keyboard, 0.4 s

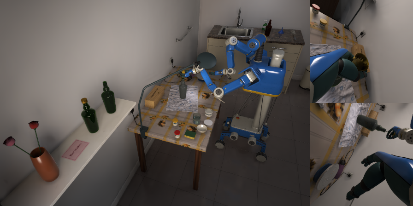R 609 1192 2137, -20 37 91, -98 0 -21, 96, tips 15 -11 123, 21 104 124, 4 104 125. L 206 1093 1995, -73 18 66, 53 -45 72, 0, tips 14 -40 124, 21 -49 125, 4 -49 125. Base. Camera 1398, -4 59 80, 100 7 0

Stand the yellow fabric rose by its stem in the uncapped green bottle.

L> d1 f6
